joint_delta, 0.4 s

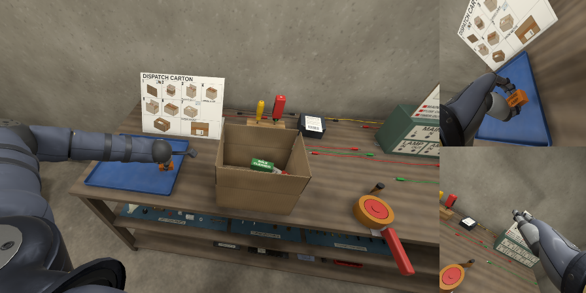R joints 28 101 -26 111 89 -21 11, 548 -428 425, 52 11 -85, 83 18 53, 30, tips 56 104 74, 27 144 97, 4 153 102, -18 145 97, -40 123 85. L joints 71 67 -105 105 28 -68 92, 496 429 82, -7 18 -98, -85 -53 -3, 24, tips 15 -27 124, 24 -66 125, 6 -67 125, -10 -42 56, -22 -41 51. Torso joints 781. Base. Head 23 46. Camera 125 32 694, 64 28 -71, 40 -92 0

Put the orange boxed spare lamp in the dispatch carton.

R500500500500501500499500t500500500i500499500m500500500r500500500l500500499 L581566557620576468331485t502480494i499509497m500508497r500498499l501501501 B500500500
